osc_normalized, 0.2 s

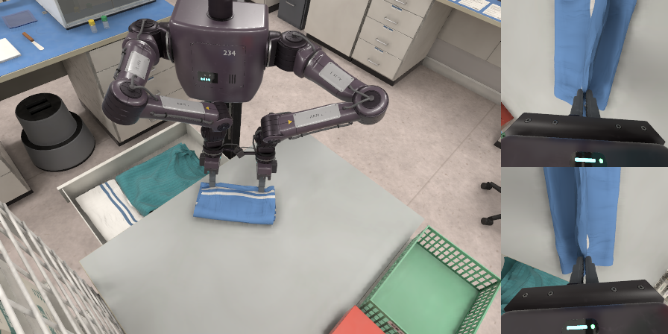R 326 -8 856, 35 -1 -94, 94 0 35, 4. L 335 170 855, 35 0 -94, -94 0 -35, 5. Base. Camera 985 83 1816, -61 4 -79, -3 100 7

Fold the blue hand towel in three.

[-0.039, 0.005, -0.123, 0.005, -0.053, 0.001, 0.89, -0.042, 0.004, -0.119, 0.012, -0.061, 0.000, 1.00, 0.000, 0.000, 0.000]
